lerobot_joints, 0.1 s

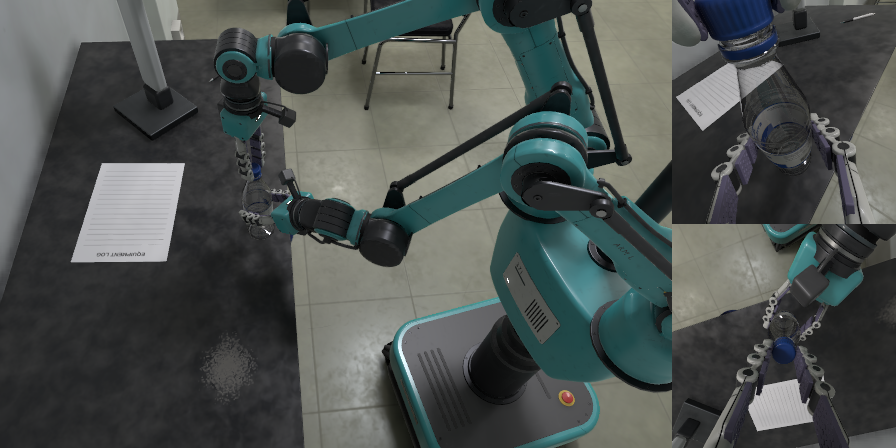R joints 16 36 113 0 90 -156, 618 -347 228, 0 0 -100, 65 76 0, 30. L joints -37 58 147 27 38 -33, 617 -346 95, 46 -69 -56, -83 -56 0, 61. Torso joints 133. Camera 681 338 976, -20 -55 -81, -96 29 4
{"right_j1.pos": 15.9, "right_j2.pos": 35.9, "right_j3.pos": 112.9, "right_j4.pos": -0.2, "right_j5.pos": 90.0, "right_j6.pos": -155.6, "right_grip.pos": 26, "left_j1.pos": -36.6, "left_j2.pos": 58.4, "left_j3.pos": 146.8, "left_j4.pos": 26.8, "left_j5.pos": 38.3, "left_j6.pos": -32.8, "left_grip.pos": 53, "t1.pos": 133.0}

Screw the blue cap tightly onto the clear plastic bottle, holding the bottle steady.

{"right_j1.pos": 16.0, "right_j2.pos": 36.1, "right_j3.pos": 113.1, "right_j4.pos": 0.0, "right_j5.pos": 90.1, "right_j6.pos": -126.1, "right_grip.pos": 17, "left_j1.pos": -36.6, "left_j2.pos": 58.4, "left_j3.pos": 146.7, "left_j4.pos": 26.9, "left_j5.pos": 38.3, "left_j6.pos": -32.9, "left_grip.pos": 52, "t1.pos": 132.9}
